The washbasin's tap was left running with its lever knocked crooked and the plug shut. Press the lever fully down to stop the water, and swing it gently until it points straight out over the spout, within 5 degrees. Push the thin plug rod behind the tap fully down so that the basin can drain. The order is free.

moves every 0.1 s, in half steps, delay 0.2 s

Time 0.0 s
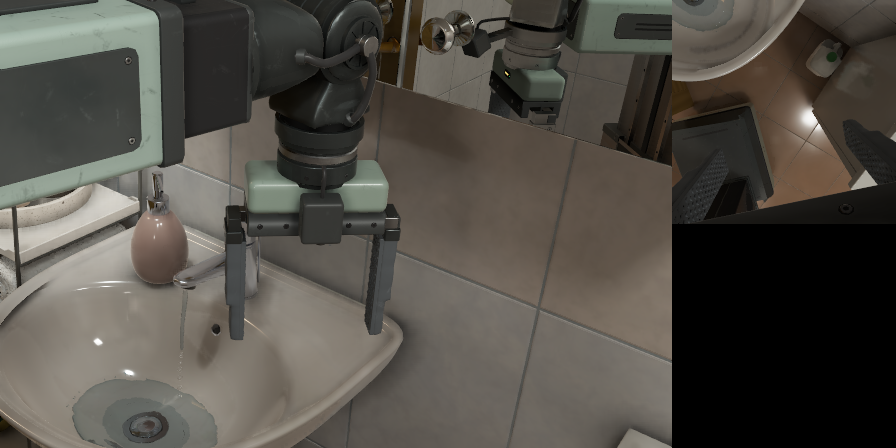C528 R504609403500600501598500519110e487542384

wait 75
R490500510504504501478
R477500526508508501460
R458498549514514501460
R444496571520520502460
R438494584524524502500
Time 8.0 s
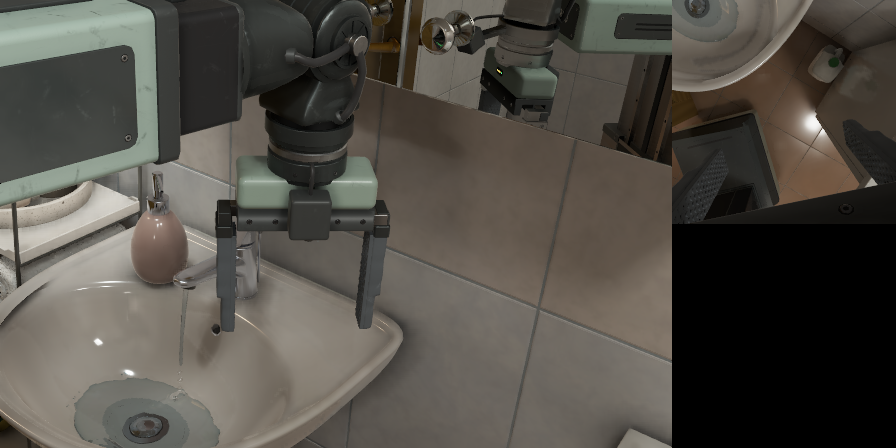C528 R499609408499600506599500513110e483542386

R439490590526526501460
R443486591529528499460
R449484592529528499460
R455480591529528497470
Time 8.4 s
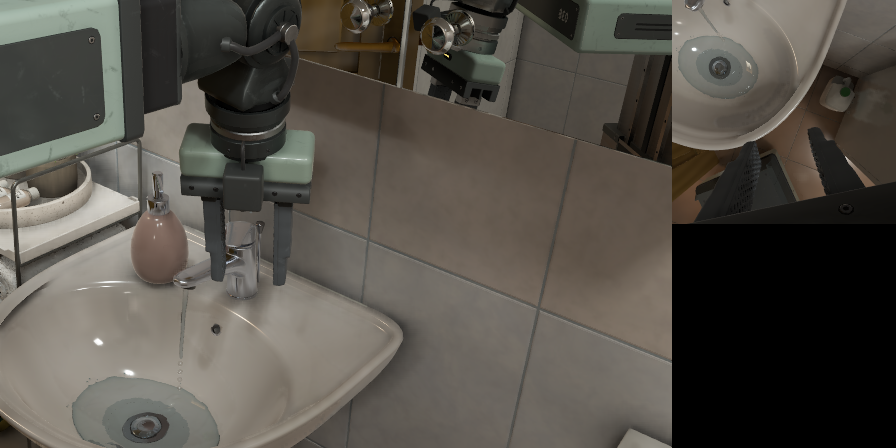C528 R486607427502597524600499494030e470542391

R461476590529528495500
R466474585529526495500
R471470580528526493500
R476468575528528491500
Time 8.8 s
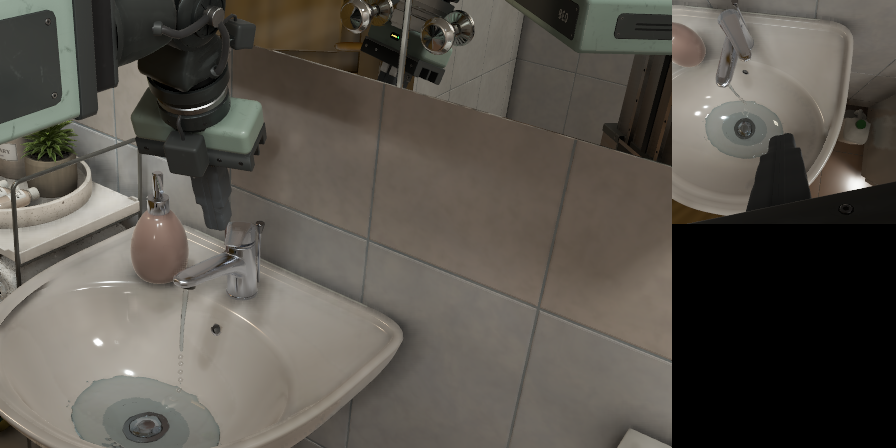C528 R477603445512591541596500473000e458542396

R477464569526528489500
R480462563526526489500
R484460556527526487500
R485456548525528486500
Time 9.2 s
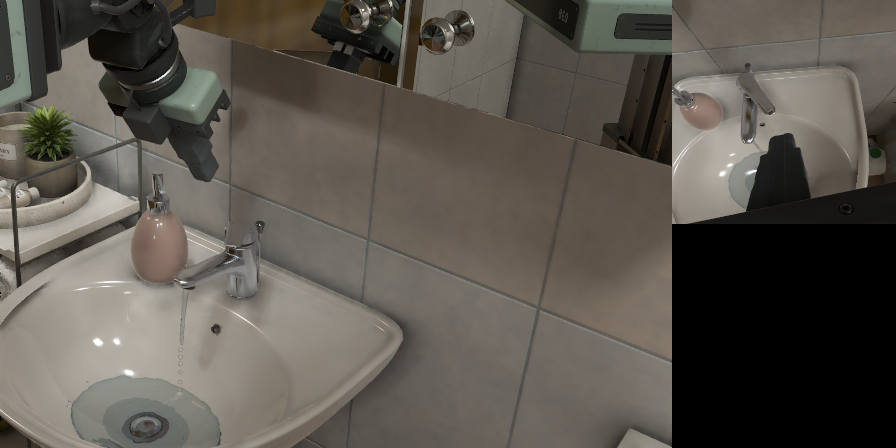C528 R472596460527581553589500454000e445542402

R485454540523528484500
R488452530523528484500
R490452523522526482500
R491460517517522485500
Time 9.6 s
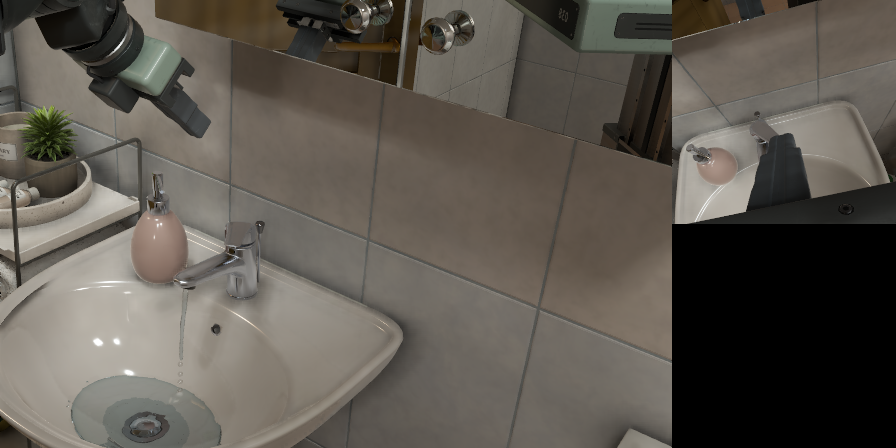C528 R469587469547567557577500437000e432542406

R494470511512516488500
R499482506
hold
hold
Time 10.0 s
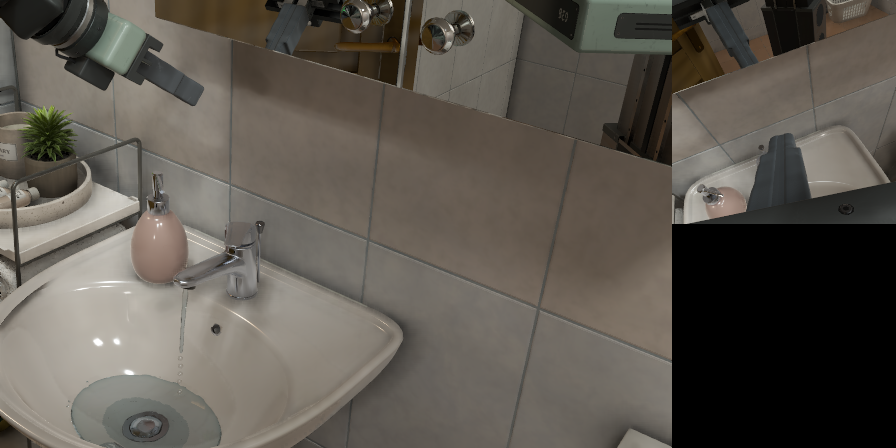C528 R468581471559558557569500428000e425542409

hold
hold
hold
hold
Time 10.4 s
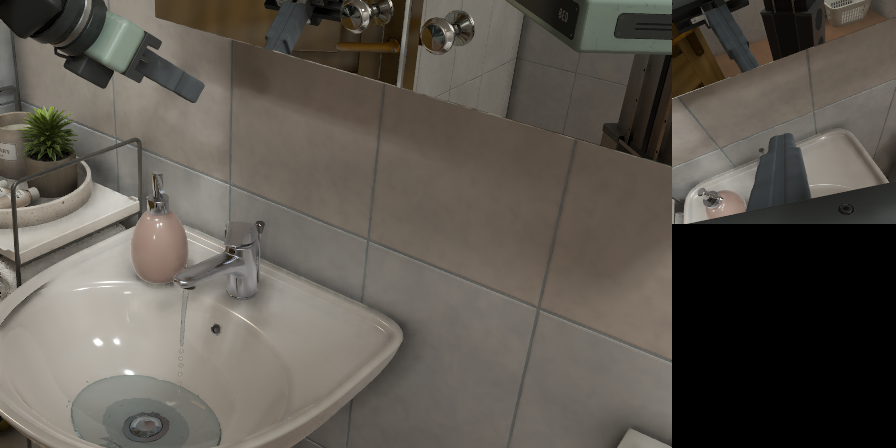C528 R468581471559558557570500428000e425542409

hold
hold
hold
hold
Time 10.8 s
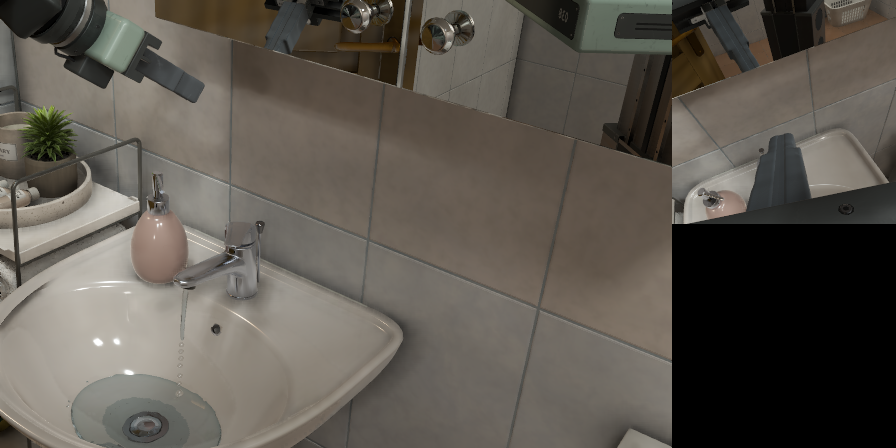C528 R468581471559558557570500428000e425542409

hold
hold
hold
hold
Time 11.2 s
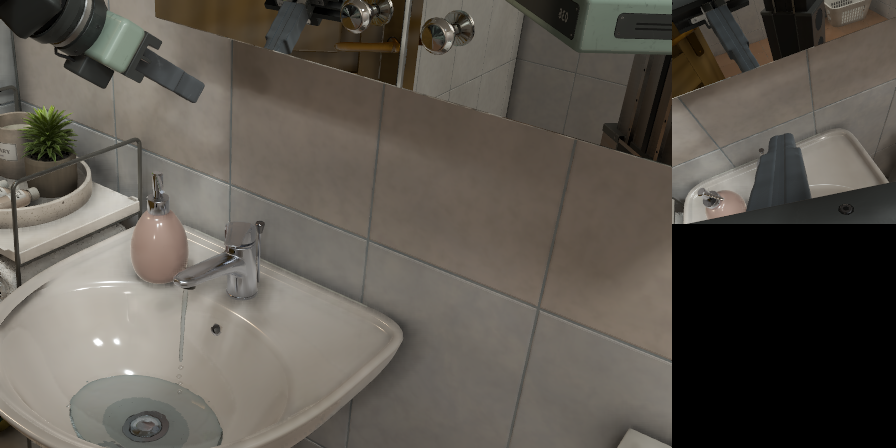C528 R468581471559558557570500428000e425542409

hold
hold
hold
hold
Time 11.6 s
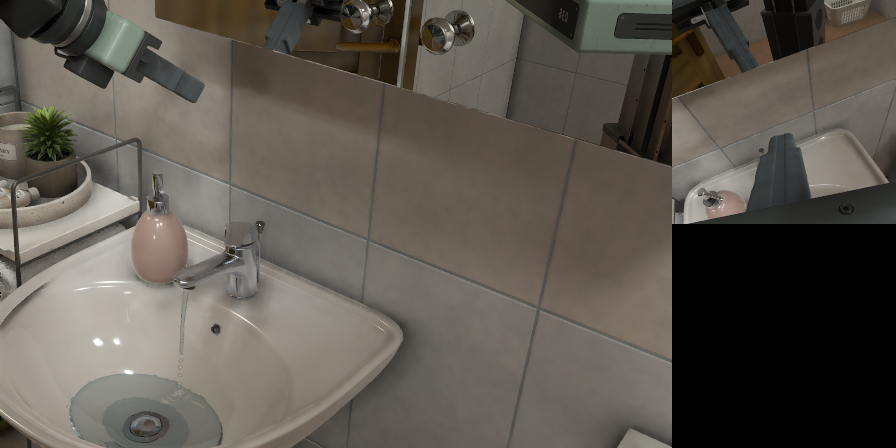C528 R468581471559558557570500428000e425542409

hold
hold
hold
hold
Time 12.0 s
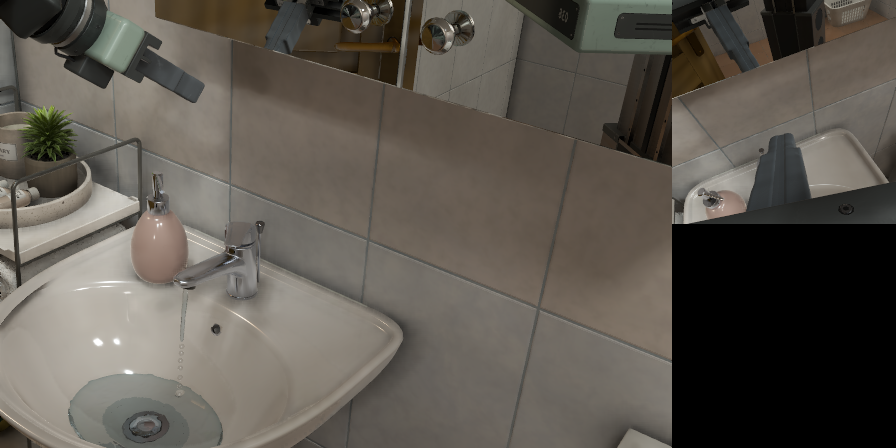C528 R468581471559558557570500428000e425542409

hold
hold
R500502500
R500510500e498512500
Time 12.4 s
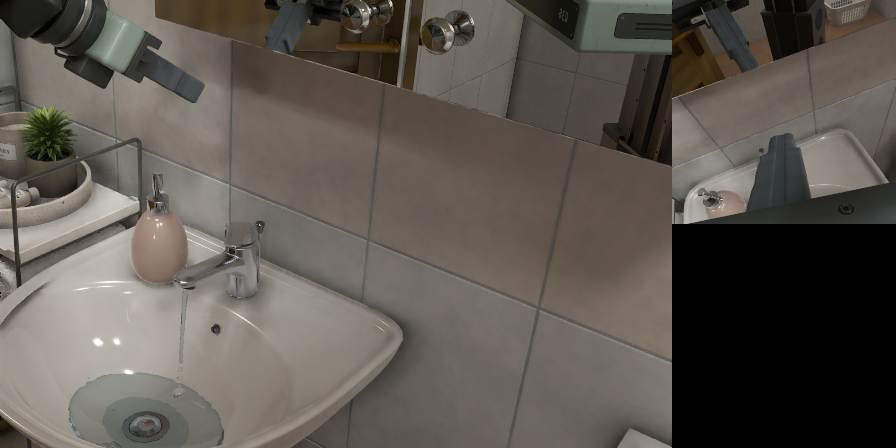C528 R468581471559558557570500428000e425542409

R500522500e498524500
R500534500e498536500
R500544500e500540502
R500554500e502544502
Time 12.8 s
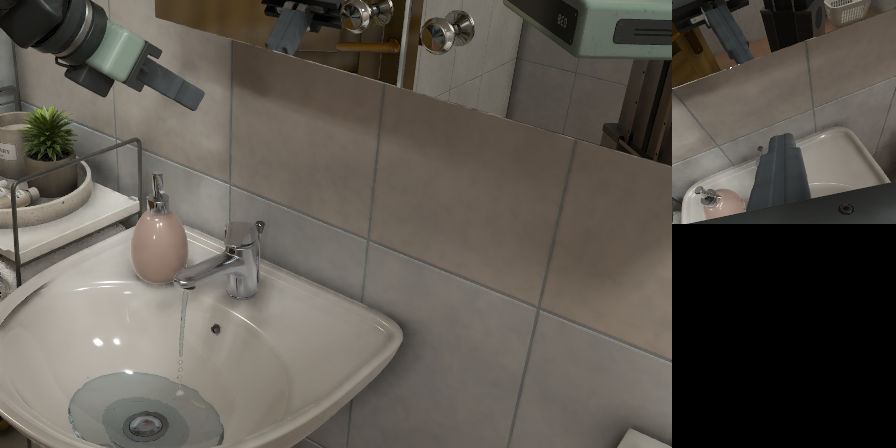C528 R468585471559558557570500428000e425546409

R500556500e503546505
R500554500e502544502
R500552500e502544502
R500550500e500544500
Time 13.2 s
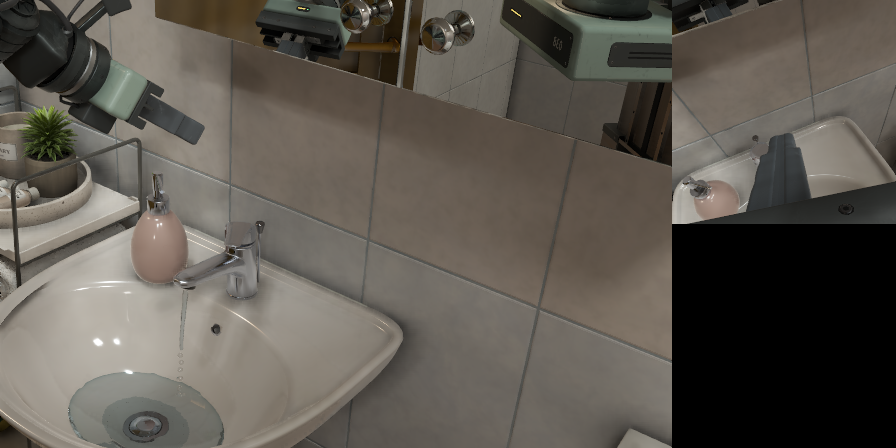C528 R468596471558559556570500428000e425556409

R500548500e500544500
R500550498e500544500
R500548500e500544500
R500550500e500544502
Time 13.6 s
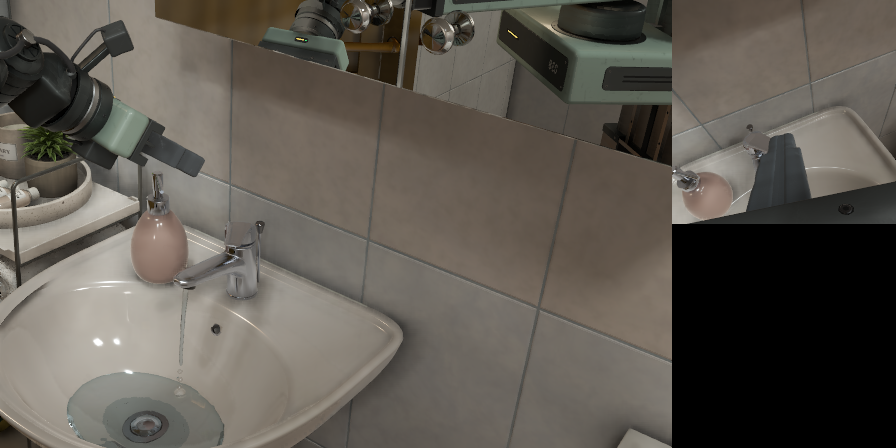C528 R468606471558559556570500428000e425566409

R500550500e500544502
R500550500e500544500
R500550500e500544500
R500548500e500544500
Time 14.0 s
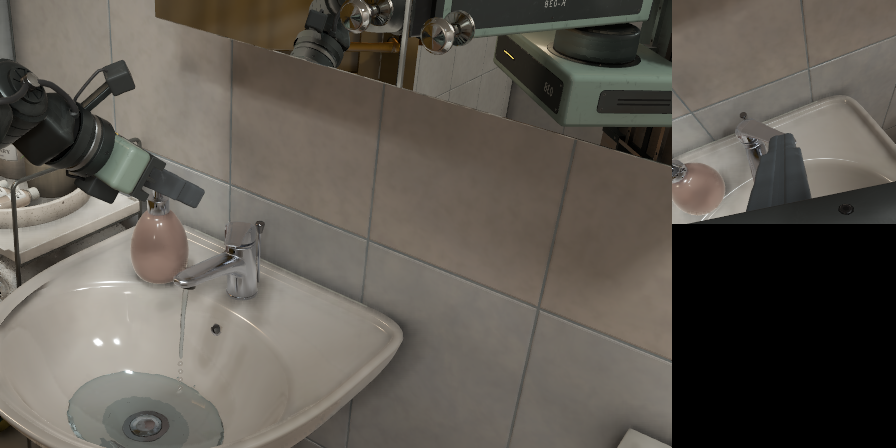C528 R468616471558559556570500428000e425576409

R500544500e498544498
R500534500e496540497
R500520500e496524497
hold
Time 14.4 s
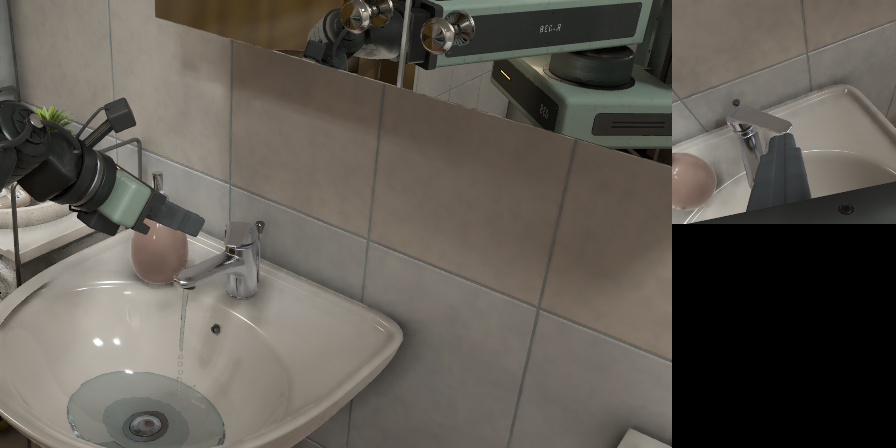C528 R468625471559558557570500428000e425586409

R500498500
hold
hold
hold
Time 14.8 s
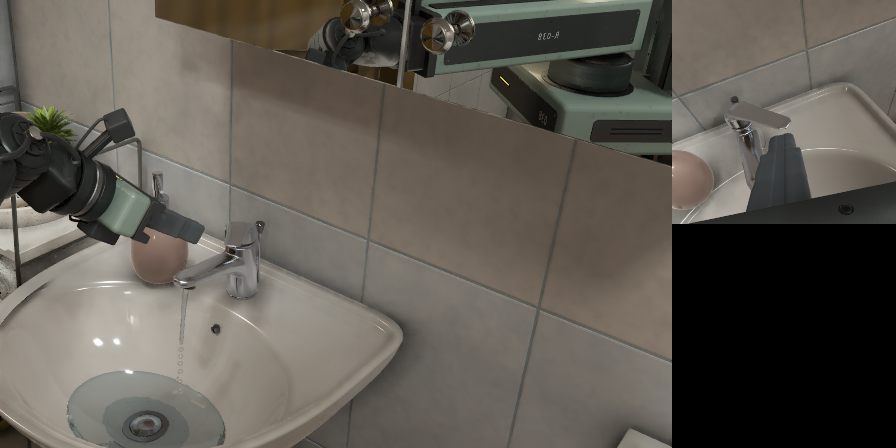C528 R468625471559558557570500428000e425587409

hold
hold
hold
hold
